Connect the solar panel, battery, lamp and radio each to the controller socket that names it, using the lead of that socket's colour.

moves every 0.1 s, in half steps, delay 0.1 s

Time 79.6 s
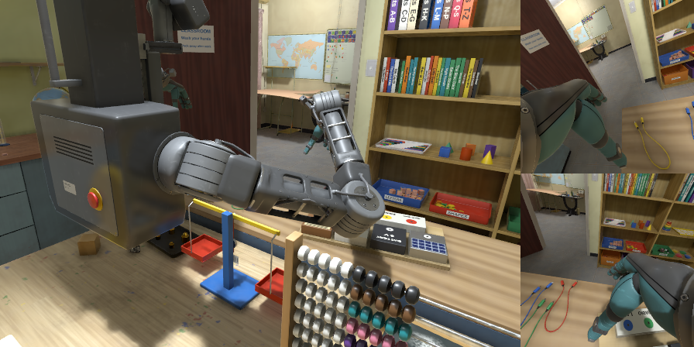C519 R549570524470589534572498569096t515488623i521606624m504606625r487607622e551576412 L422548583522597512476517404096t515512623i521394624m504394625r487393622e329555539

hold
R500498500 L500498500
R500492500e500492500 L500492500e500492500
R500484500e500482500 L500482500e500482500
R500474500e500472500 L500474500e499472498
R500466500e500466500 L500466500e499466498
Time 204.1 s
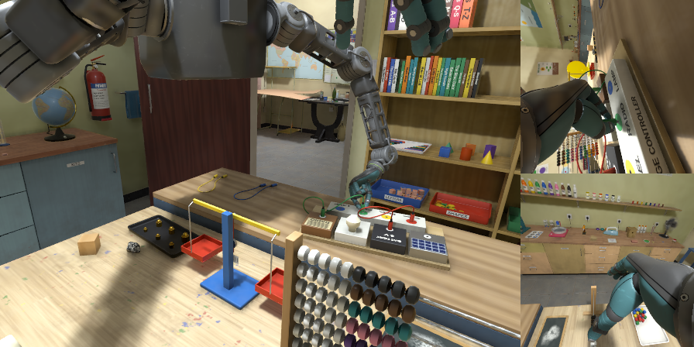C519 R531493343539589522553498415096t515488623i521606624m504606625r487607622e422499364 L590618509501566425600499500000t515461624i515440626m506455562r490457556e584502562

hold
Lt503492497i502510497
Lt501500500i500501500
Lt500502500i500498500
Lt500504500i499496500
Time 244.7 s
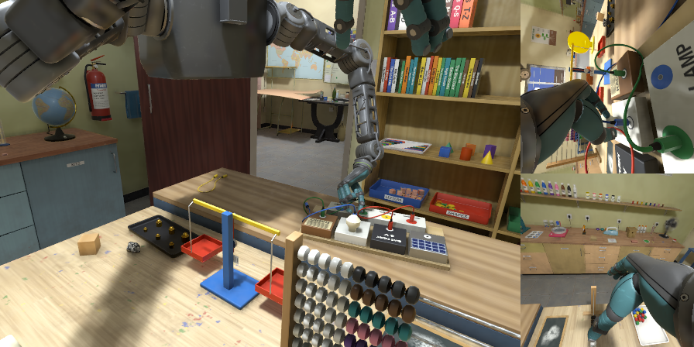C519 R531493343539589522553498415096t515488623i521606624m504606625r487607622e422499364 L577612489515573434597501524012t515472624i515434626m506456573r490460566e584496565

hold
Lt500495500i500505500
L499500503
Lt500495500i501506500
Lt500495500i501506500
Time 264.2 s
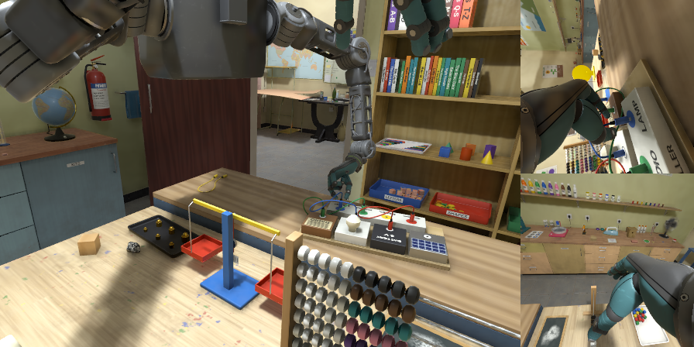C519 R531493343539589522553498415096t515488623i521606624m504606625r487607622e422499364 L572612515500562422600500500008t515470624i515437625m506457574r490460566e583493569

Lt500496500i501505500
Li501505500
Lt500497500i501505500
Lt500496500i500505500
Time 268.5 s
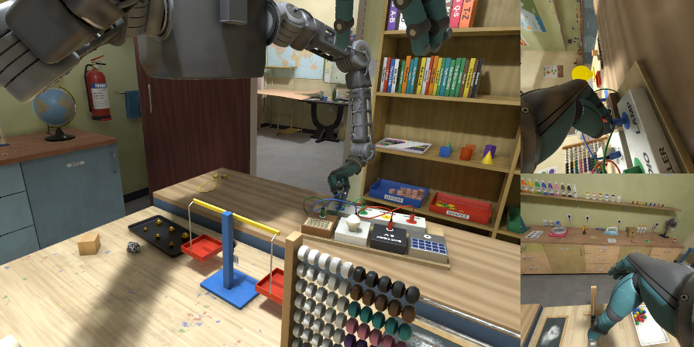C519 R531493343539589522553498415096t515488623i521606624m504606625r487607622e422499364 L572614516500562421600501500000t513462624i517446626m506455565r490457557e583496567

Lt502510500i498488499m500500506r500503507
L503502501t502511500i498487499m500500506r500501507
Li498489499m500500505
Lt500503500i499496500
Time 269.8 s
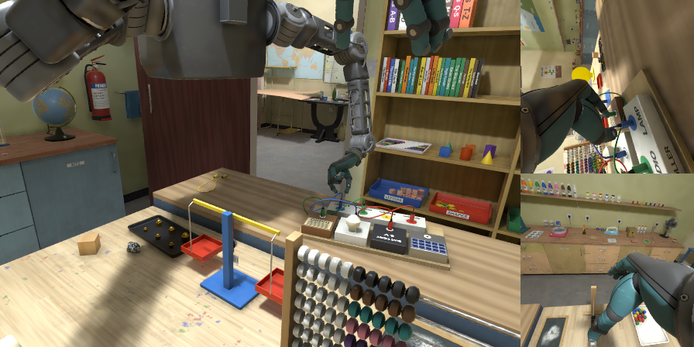C519 R531493343539589522553498415096t515488623i521606624m504606625r487607622e422499364 L573607522500565424600499499013t515473624i515434625m506456574r490459566e581489573

L457474526539514489500
L446480522546516486500
L445484519550518484500
L445486519553518485500
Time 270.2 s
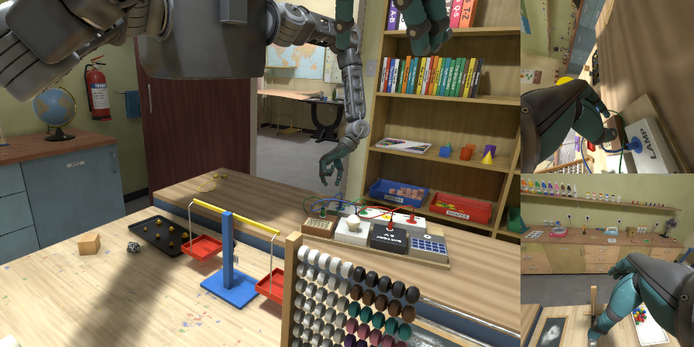C519 R531493343539589522553498415096t515488623i521606624m504606625r487607622e422499364 L564603528500583444599492489013t515473624i515434625m506456574r490459566e576478581

L445486519553518485500
L442488522553518485500
L441490525550518484500
L436496532548514485500
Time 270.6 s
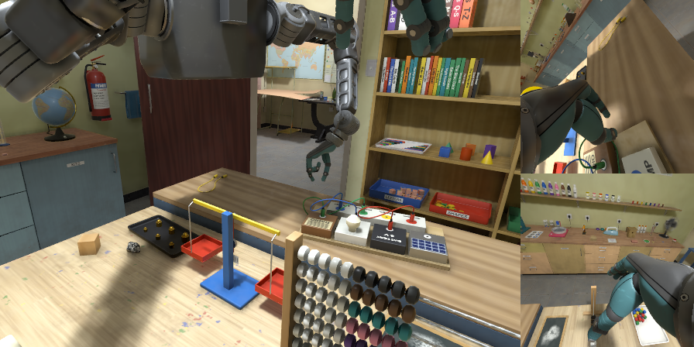C519 R531493343539589522553498415096t515488623i521606624m504606625r487607622e422499364 L552601534505597476595488473013t515473624i515434625m506456574r490459566e575475583

L431504541543512487500
L424512554538508490500
L420518560533506490500
L415522567530504492500
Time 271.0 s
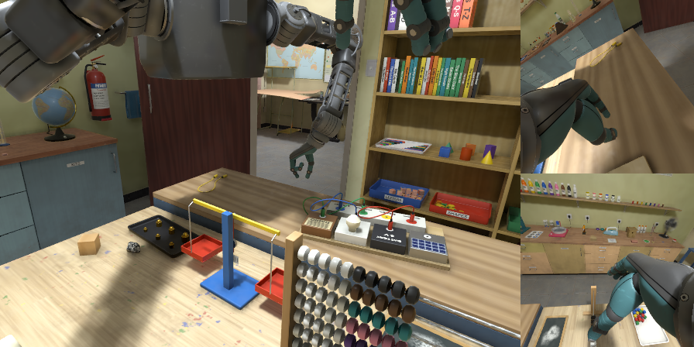C519 R531493343539589522553498415096t515488623i521606624m504606625r487607622e422499364 L539602543513599503592489462013t515473624i515434625m506456574r490459566e578481579

L412522566528504493500
L413522568528504493500
L413522568530506492500
L413524568530506494500
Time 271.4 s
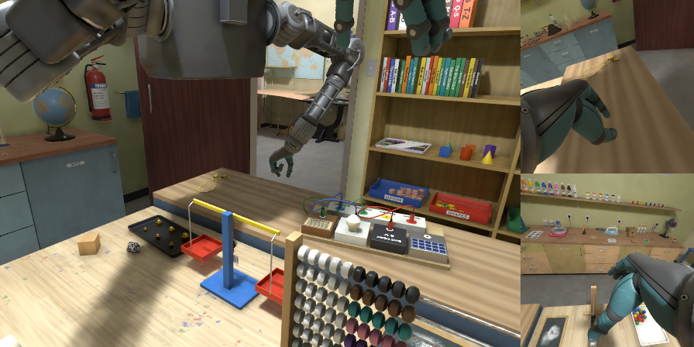C519 R531493343539589522553498415096t515488623i521606624m504606625r487607622e422499364 L522607557519596521590492458013t515473624i515434625m506456574r490459566e579493574

L412524566529504495500
L413524568528504493500
L413524568528504493500
L412522566526504494500
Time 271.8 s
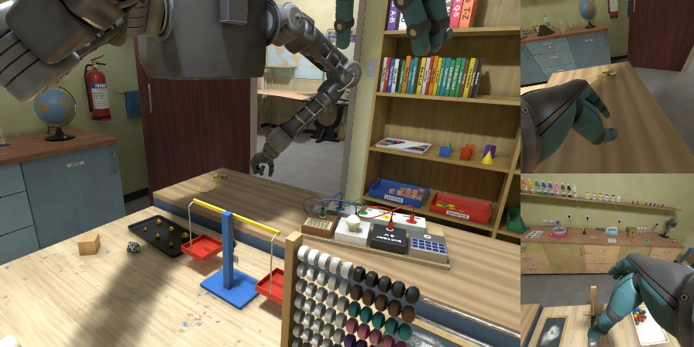C519 R531493343539589522553498415096t515488623i521606624m504606625r487607622e422499364 L505612572525589539588496453013t515473624i515434625m506456574r490459566e576510568

L413522568522504496500
L414518570516506496500e445570483
L412516571510506497500e441562489
L413514568504506500500e438552497
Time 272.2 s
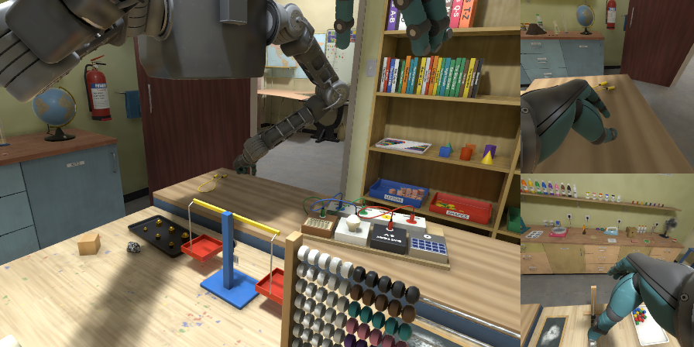C519 R531493343539589522553498415096t515488623i521606624m504606625r487607622e422499364 L487616586529582550586500450013t515473624i515434625m506456574r490459566e566526564

L412512571503506501500e433546505
L413512573500506500500e428542507
L413512573500508500500
L418512568500508500500
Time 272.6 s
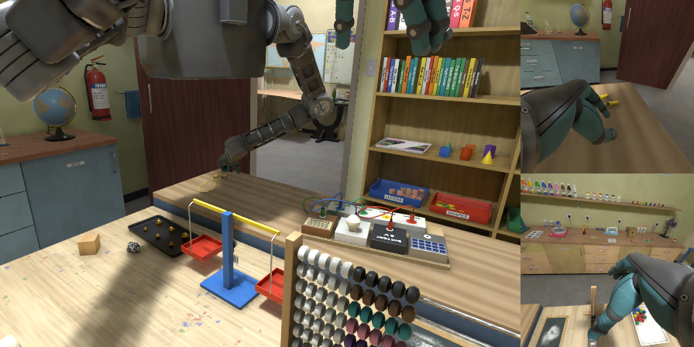C519 R531493343539589522553498415096t515488623i521606624m504606625r487607622e422499364 L470618600532581549584500446013t515473624i515434625m506456574r490459566e553536564

L423510561
L441508547500504500500
L461504533
L482504513
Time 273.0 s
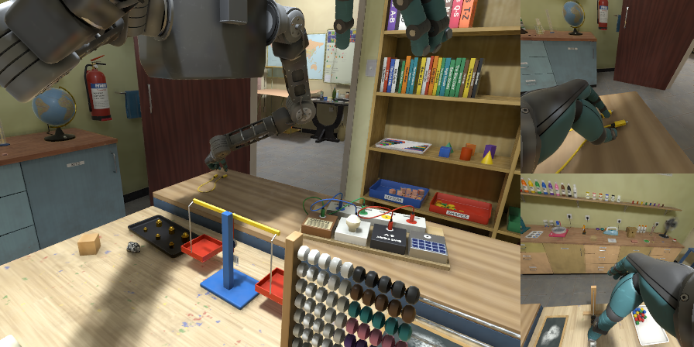C519 R531493343539589522553498415096t515488623i521606624m504606625r487607622e422499364 L456620611535580548582500442013t515473624i515434625m506456574r490459566e538542566

L496502504
L500500500
hold
hold
L506512513
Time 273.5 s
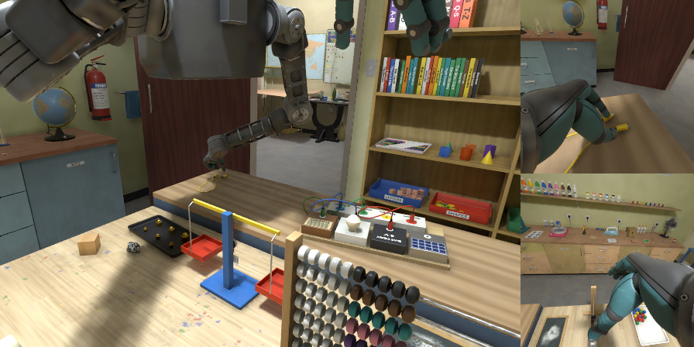C519 R531493343539589522553498415096t515488623i521606624m504606625r487607622e422499364 L454621612534581548582500442013t515473624i515434625m506456574r490459566e535542566

L511524526499502503500
L513536538
L513540538e487506496
L509540527
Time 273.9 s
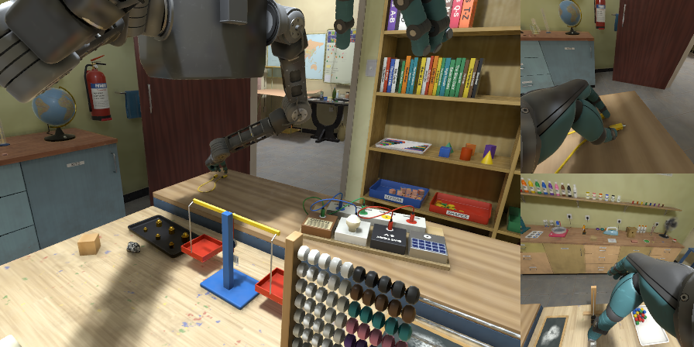C519 R531493343539589522553498415096t515488623i521606624m504606625r487607622e422499364 L456626617534581548581500441013t515473624i515434625m506456574r490459566e534542567

L505536511
L500526504
L498518501
hold
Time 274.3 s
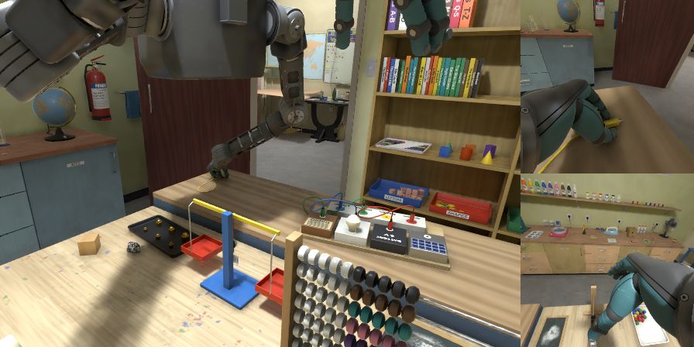C519 R531493343539589522553498415096t515488623i521606624m504606625r487607622e422499364 L457632620534581548581501442013t516473624i515434625m506456574r490459566e531544565

hold
L504506500t498499500
Lt497499500
hold
Lt498495500i500504500
L503506501
Lt498495500i500505500
L503508501t498494500i500505500
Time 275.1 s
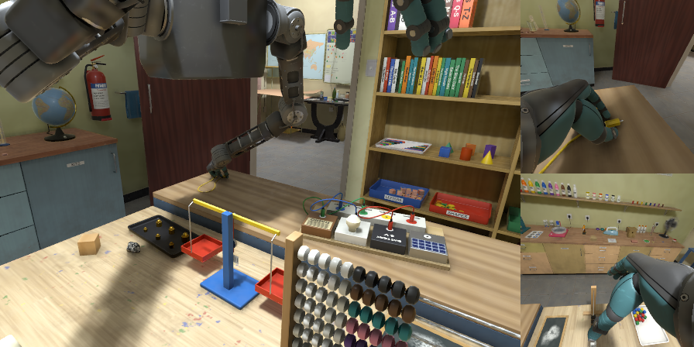C519 R531493343539589522553498415096t515488623i521606624m504606625r487607622e422499364 L457632620534581548581500442011t517472625i515436626m506456574r490459566e530544565

Li501505500
Lt498493499i501506500
Lt497493499i500506500
Lt497493499i500506500
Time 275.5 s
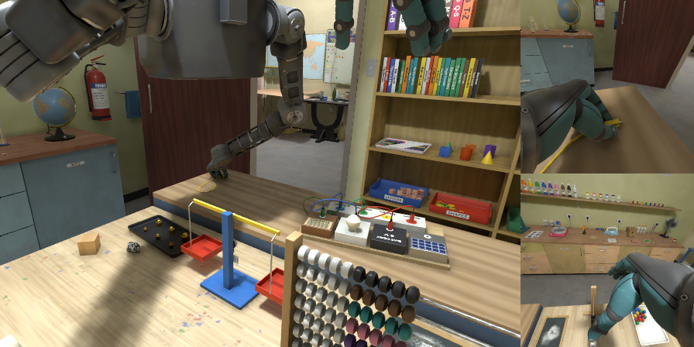C519 R531493343539589522553498415096t515488623i521606624m504606625r487607622e422499364 L456632620534581548581501442005t518468625i516441626m506456574r490459566e530544565

Lt497495498i500504498
Lt499488496i502510496m500500498r500500498
Lt500482494i503516493m500500497r500500497
Lt500481494i503517493m500500497
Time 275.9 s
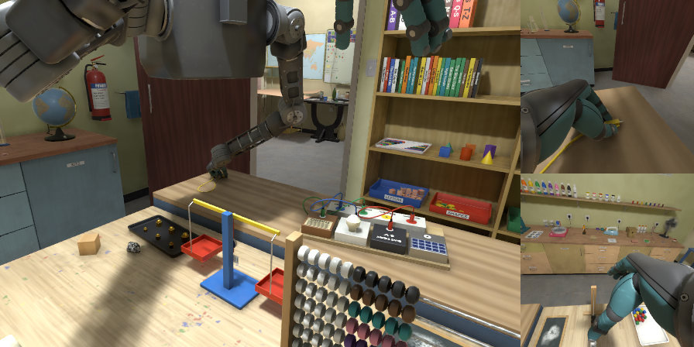C519 R531493343539589522553498415096t515488623i521606624m504606625r487607622e422499364 L456632620534581548581501442002t518467625i516443626m506456574r490459566e530544565

Li503518493m500500497r500500497
Lm500500497r500500497
Lm500500497
Lm500500497r500500497
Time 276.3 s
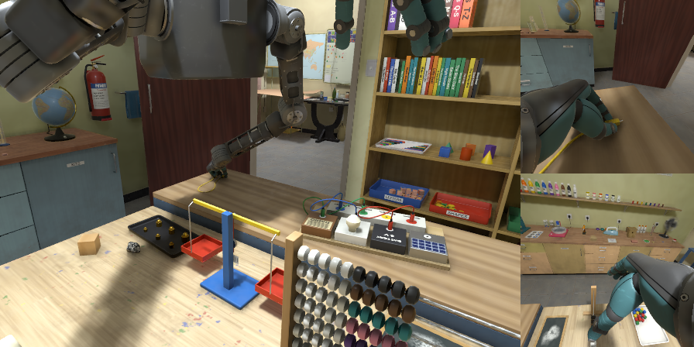C519 R531493343539589522553498415096t515488623i521606624m504606625r487607622e422499364 L456632620534581548581501442000t518465625i517443626m506456570r490459562e530544565

hold
Lm500500497r500499497
hold
Lm500500497r500499498
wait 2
L504502500m500499498r500499499
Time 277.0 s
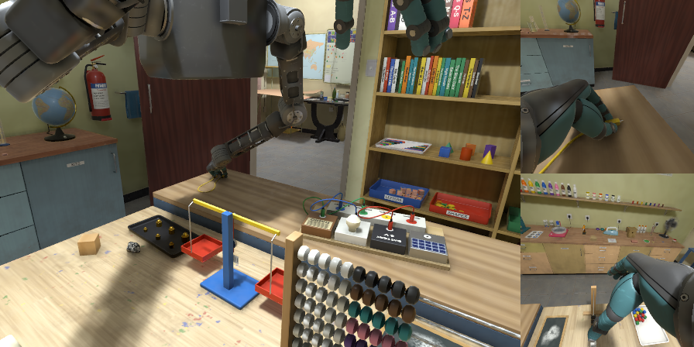C519 R531493343539589522553498415096t515488623i521606624m504606625r487607622e422499364 L456632620534581548581501442000t519465625i518443626m506456564r490458557e530544565

L506494499
L514482493
L526468485500498500500t500485495i501516494
L546458475500494500500t500491497i500511496
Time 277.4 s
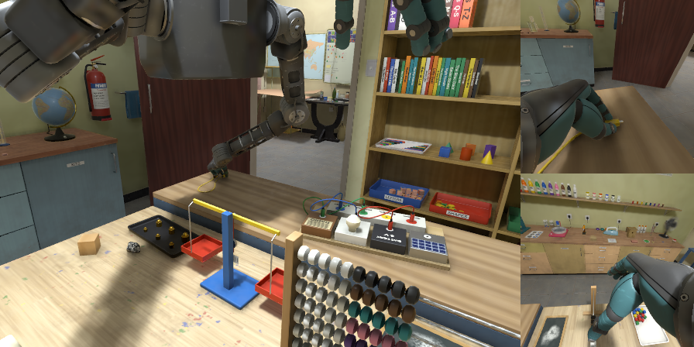C519 R531493343539589522553498415096t515488623i521606624m504606625r487607622e422499364 L458630619534581548581501442001t517465625i518443626m506455562r490457556e532543566

L567454464500492500500t500492498i500509497m500500501
L584460453500492500500t501491497e596456503
L593468449500492500500t501489496i502511496e595452497
L598478446500492500500t501487495i502513495
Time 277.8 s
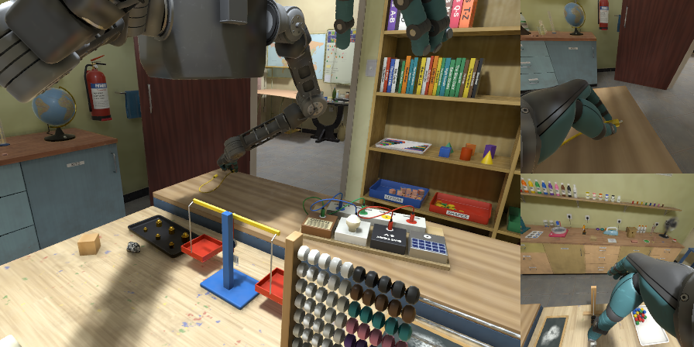C519 R531493343539589522553498415096t515488623i521606624m504606625r487607622e422499364 L472622612531581549584501446002t517466625i516443626m506455563r490457556e548536568

L601482447500492500500t502485495i503515494
L601486447499492498500t502484495i503516494
L601488447501492497500t502482494i503517493
L601488447502492499500t501484495i502516494
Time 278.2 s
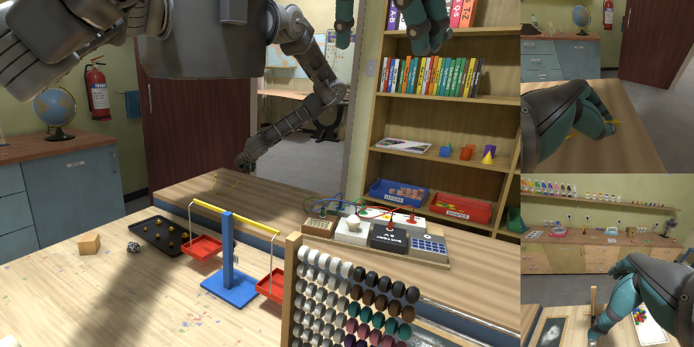C519 R531493343539589522553498415096t515488623i521606624m504606625r487607622e422499364 L492618601528581551587500451001t517465624i517443626m506455563r490457556e564524568

L602488444500492500500t501486496i502514495m500500499e552436501
L603486446500492500500t500491497i501509497e546434502
L601486447500494500500t500492498i501508497
L601486447496494500500t501492498m500500501
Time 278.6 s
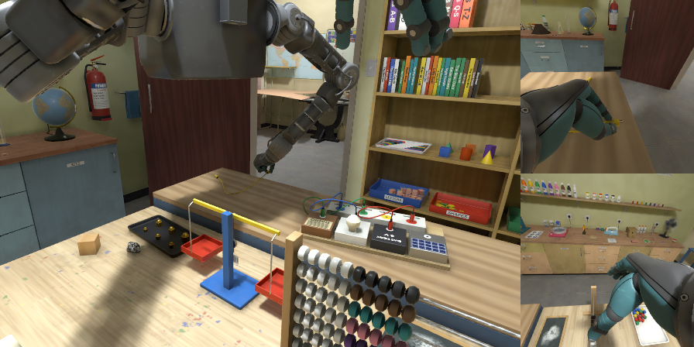C519 R531493343539589522553498415096t515488623i521606624m504606625r487607622e422499364 L512615591525581553590501456002t517466625i516443626m506455562r490457556e575511569

L600490445489494501500
L601490447479496504500
L600492445470498506500
L600494445462502508500
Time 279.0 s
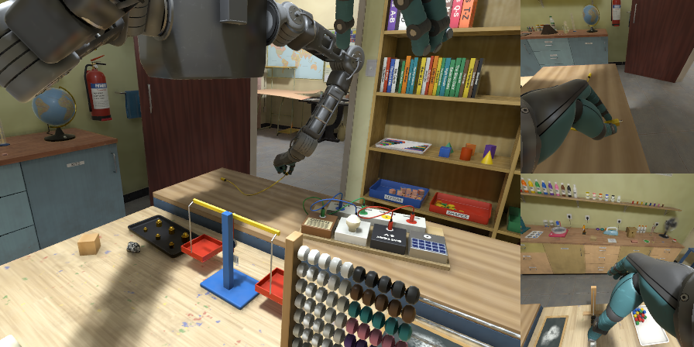C519 R531493343539589522553498415096t515488623i521606624m504606625r487607622e422499364 L532613580521586545591499459002t517466625i516443626m507455563r490457556e579498572

L600496445456502511500
L598498446453502510500
L601498447452502511500
L600498445452504511500t501490497i502509497
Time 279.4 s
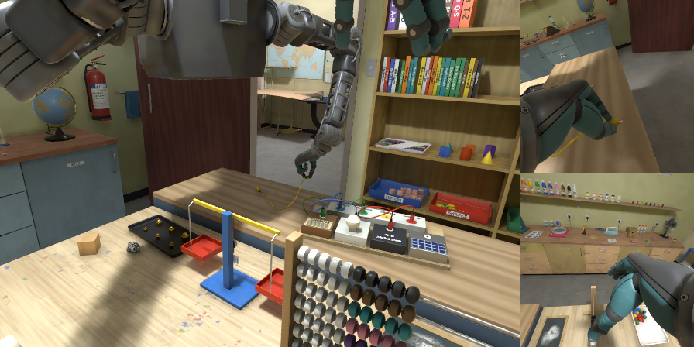C519 R531493343539589522553498415096t515488623i521606624m504606625r487607622e422499364 L552612568515597518591493460002t518466625i516443626m507455563r490457556e578484578

L600500445452504511500t500491497i501508497
L598500446452502511500t501489497i502510497
L597502444452500511500t500491497
L595500444452496511500t501489496i502511496
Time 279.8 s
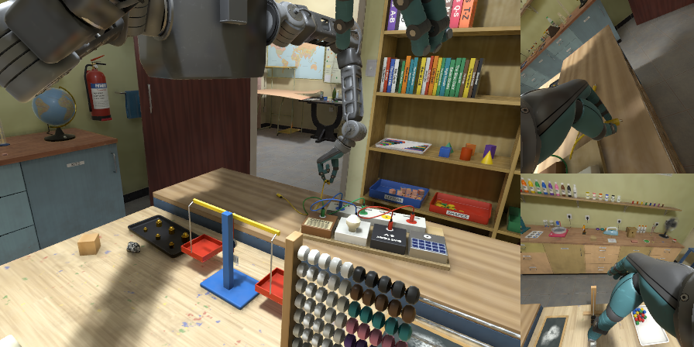C519 R531493343539589522553498415096t515488623i521606624m504606625r487607622e422499364 L571612556507599485592488462002t518465625i516443626m506455563r490457556e577478580

L590502439452490511500t501488496i502513495m500500499
L582504436451480513500t501486495i502515494
L580504433450474516500t501484495i502516494
L577504430450470516500t502482494i503517493
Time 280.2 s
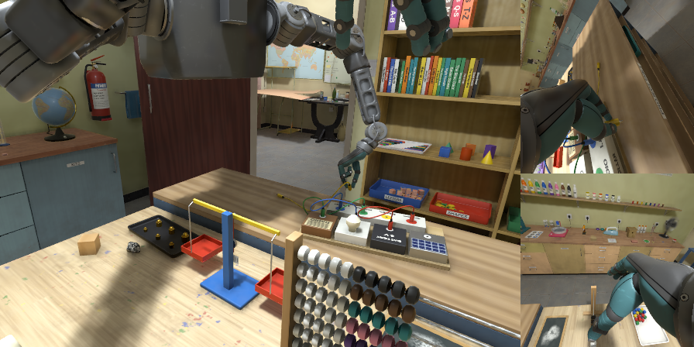C519 R531493343539589522553498415096t515488623i521606624m504606625r487607622e422499364 L589612543502589454596485476001t518465624i516443625m507455563r490457556e579482577

L577504430452470515500e521564452
L574506429452470515500
L572506426454472514500i501518493
L552506425461476511500
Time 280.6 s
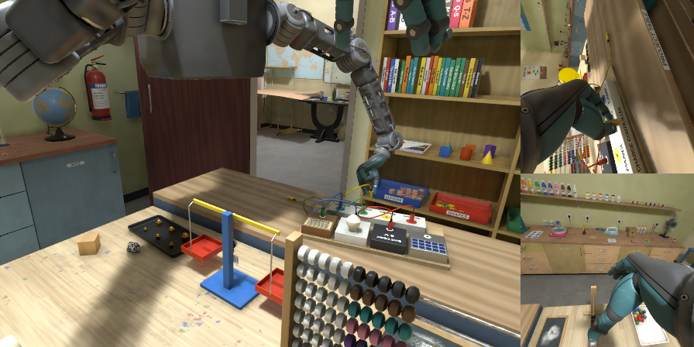C519 R531493343539589522553498415096t515488623i521606624m504606625r487607622e422499364 L604612527505569428600493499001t518465624i518443626m507455562r490457556e583495568

L533504423470482508500
L514502421480488505500
L499502422488494504500t501488496i502512495
L491506433494496501500t500493498i501508497
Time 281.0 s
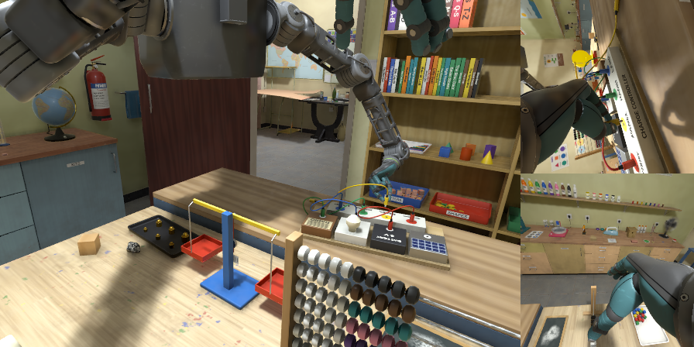C519 R531493343539589522553498415096t515488623i521606624m504606625r487607622e422499364 L610612511510555417599499511001t518465624i516443626m507455562r490457556e583508559

L490508449
L493510468m500500501
L496508482
L499506494
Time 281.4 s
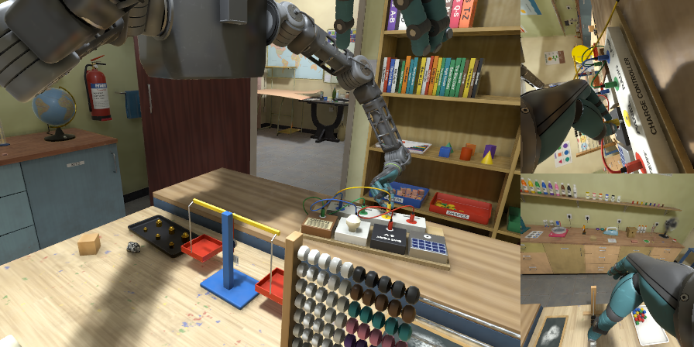C519 R531493343539589522553498415096t515488623i521606624m504606625r487607622e422499364 L608613502511553416599500512002t518466625i516443626m507455563r490457556e583510556

hold
L500500500
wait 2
L496504500504500498500
L492506502509500496500
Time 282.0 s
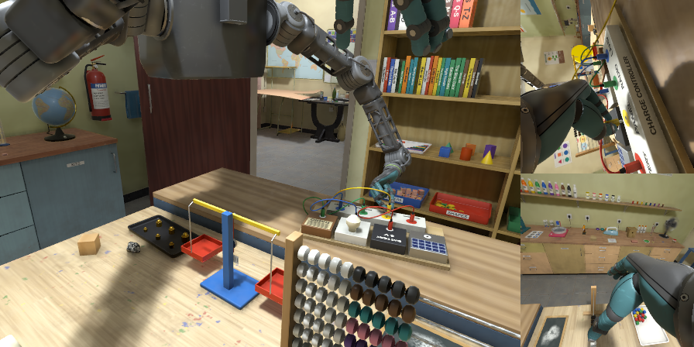C519 R531493343539589522553498415096t515488623i521606624m504606625r487607622e422499364 L608614501511553416599500512002t518466625i516443626m507455563r490457556e583510556

L494506501
hold
hold
hold
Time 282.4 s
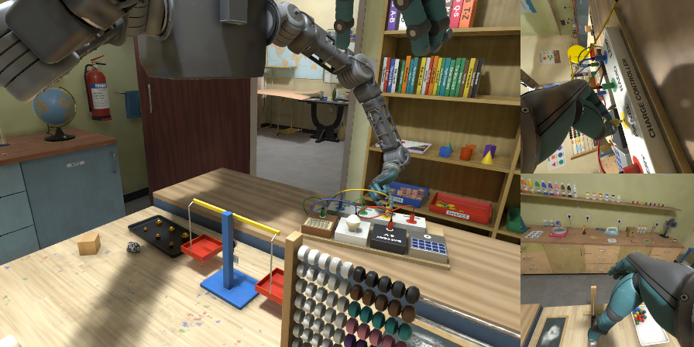C519 R531493343539589522553498415096t515488623i521606624m504606625r487607622e422499364 L607615502512556418599497512002t518466625i516443626m507455563r490457556e583508557

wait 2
L500502500
L500504500503500501500
L498504501
L500504500
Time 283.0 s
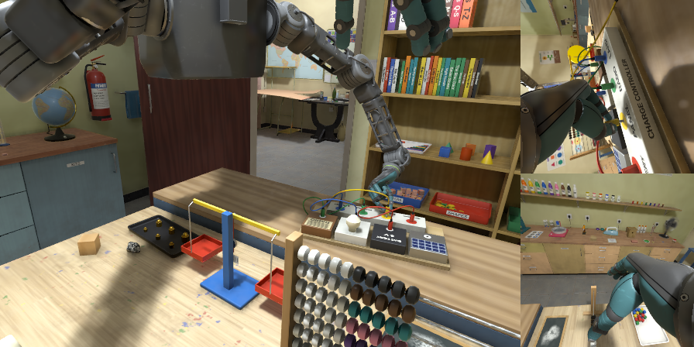C519 R531493343539589522553498415096t515488623i521606624m504606625r487607622e422499364 L607616502511557419599497512002t518466625i516443626m507455563r490457556e583509557

L501506502
L500508500
L500508500
L499508498t501490497i502510497
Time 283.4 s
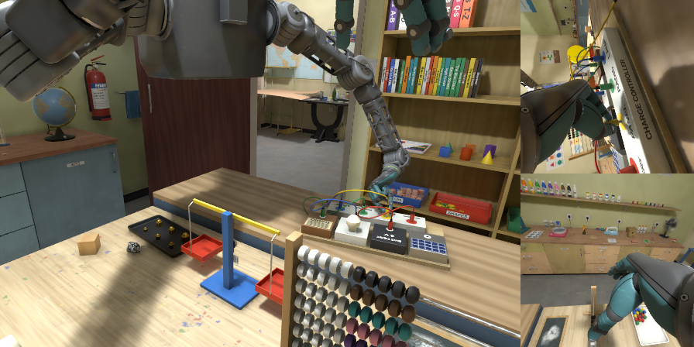C519 R531493343539589522553498415096t515488623i521606624m504606625r487607622e422499364 L607617502511557419599497512002t517465625i516443626m507455563r490457556e583510556

L501508497t502488497i502512496
L501508497t503487496i503514495
L499508498t504486495i503516494
Lt504484494i503518493m500500499
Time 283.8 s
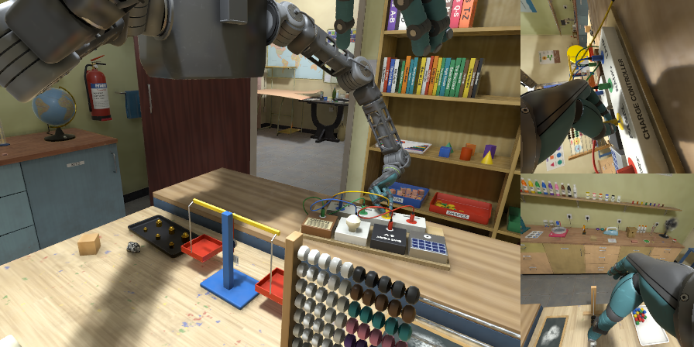C519 R531493343539589522553498415096t515488623i521606624m504606625r487607622e422499364 L607617501511557419599498512001t516464624i516443626m507455563r490457556e583511555

Li502519492
hold
hold
Lt503492498i502509497
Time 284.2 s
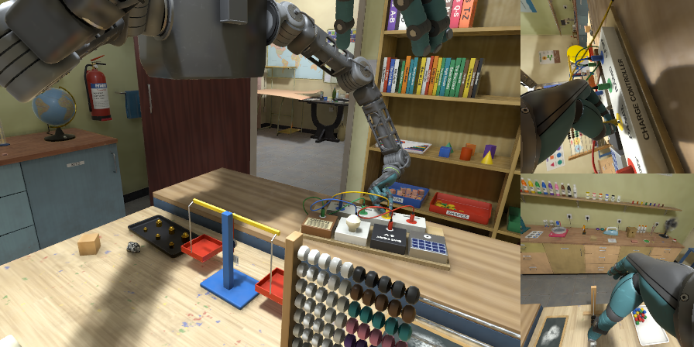C519 R531493343539589522553498415096t515488623i521606624m504606625r487607622e422499364 L607617501511557419599498512000t516464624i516443625m507455562r490457556e583511555

Lt500499500i500499500
Lt500502500i500498500
Lt500504500i499496500
Lt500507500i499493500m500500502r500501502
Lt500507500m500503504r500501505
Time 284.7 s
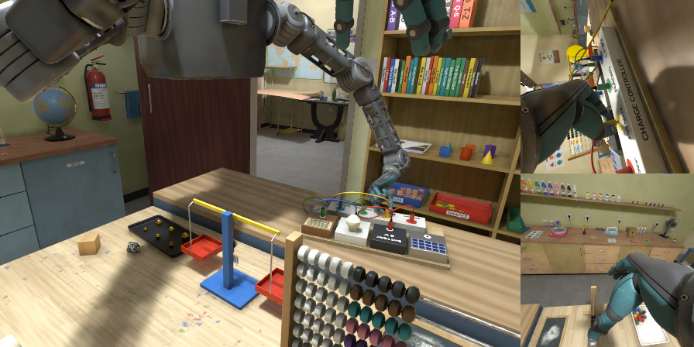C519 R531493343539589522553498415096t515488623i521606624m504606625r487607622e422499364 L607618501511557419599497512004t515467624i516440626m507455562r490457556e583511555

Lt500503500m500500506r500503506
Li500499500m500502506r500502506
L500496500m500500507r500501505
L500492500
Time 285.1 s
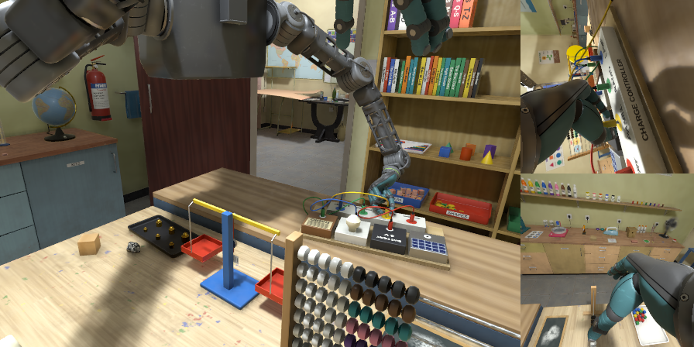C519 R531493343539589522553498415096t515488623i521606624m504606625r487607622e422499364 L607618501511557419599497512012t515472624i515434626m507456568r490460562e583511555

L502486499503500501500
L500476496506500504500m499499502r500500501
L501470493507500505500
L501474493507500505500
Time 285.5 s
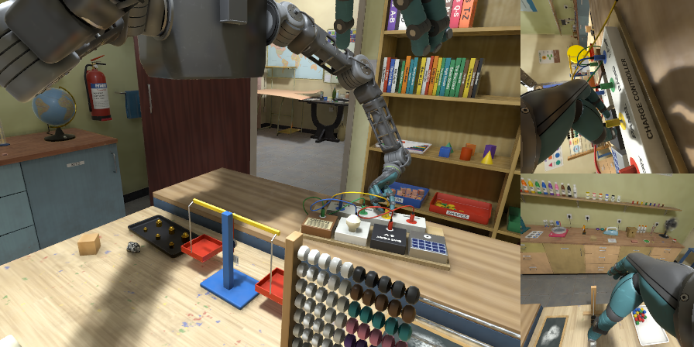C519 R531493343539589522553498415096t515488623i521606624m504606625r487607622e422499364 L607615501511559420599498512011t515472624i515434626m507457573r490460565e584508556

L499484494
L498494496503500501500
hold
hold
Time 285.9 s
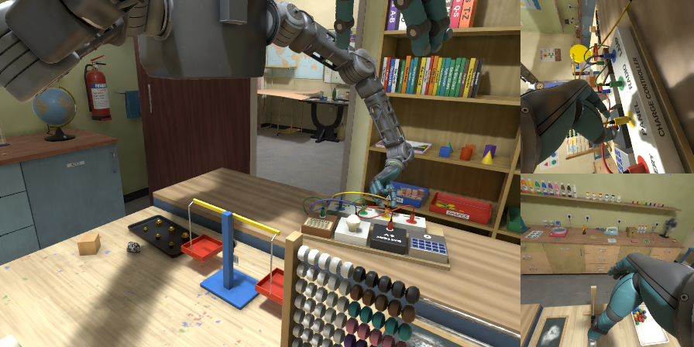C519 R531493343539589522553498415096t515488623i521606624m504606625r487607622e422499364 L607612500510562422599500512012t515472624i515434626m506456574r490460566e585504558

hold
L499498498t500495500i501507500
hold
L499498498t500495500i501507500
Lt499496500i500507500
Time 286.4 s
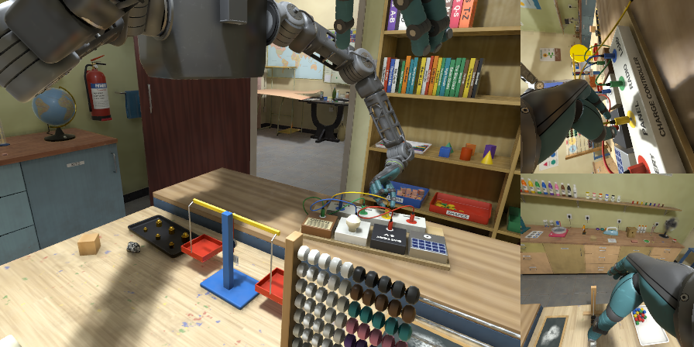C519 R531493343539589522553498415096t515488623i521606624m504606625r487607622e422499364 L607612500510562422599500512006t515468624i516439626m506456574r490460566e585504558

Lt499496500i500506500
Lt500496500i501507499
Lt500495500i501507498
Lt500499500i500503499
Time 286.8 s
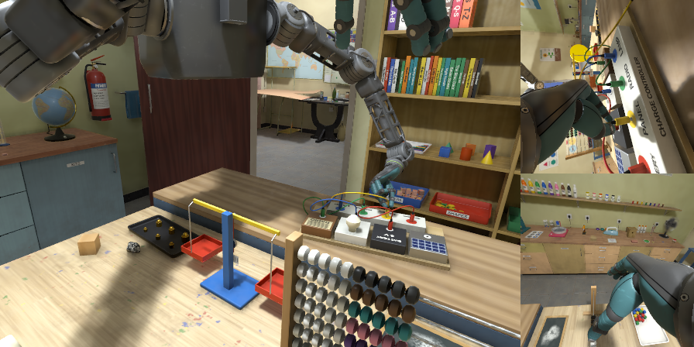C519 R531493343539589522553498415096t515488623i521606624m504606625r487607622e422499364 L607611500510562422599500512000t515464625i516446626m506456574r490460566e585504558

Lt501494498i501508498m500500499r500500499
Lt501490496i502512496m500500497r500500497
Lt501487496i502515495
Lm501500497r500500497
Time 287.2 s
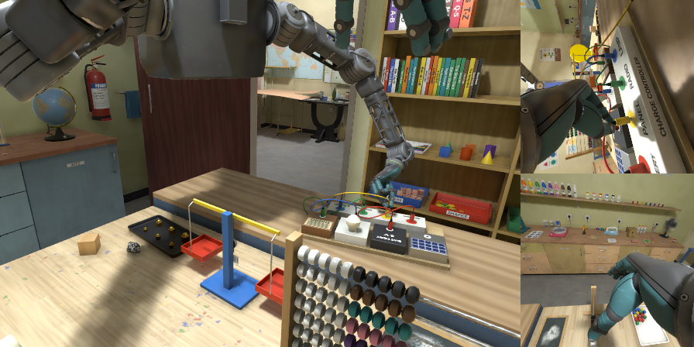C519 R531493343539589522553498415096t515488623i521606624m504606625r487607622e422499364 L607611500510562422599500512000t515464625i516448626m506456572r490460564e585504558

Li502513495m501500497r500500497
Lm500500497
Lt502485495i503514495m500500497r500500497
L501502502t501483495m500500497r500499497
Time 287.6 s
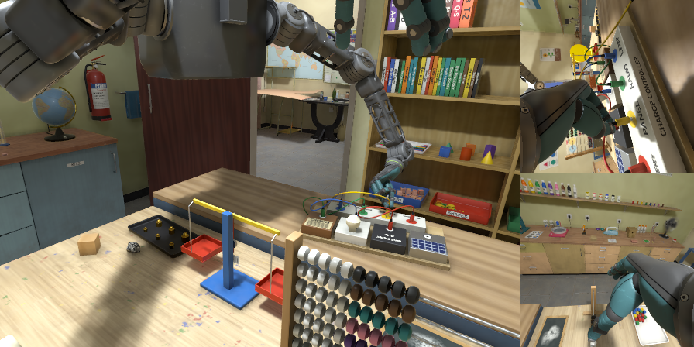C519 R531493343539589522553498415096t515488623i521606624m504606625r487607622e422499364 L607611500510562422599500512000t515464625i517450625m506456569r490460561e585504559

L502504504e504500491
L501506506m500500497r500499498
L500510504
L500512504
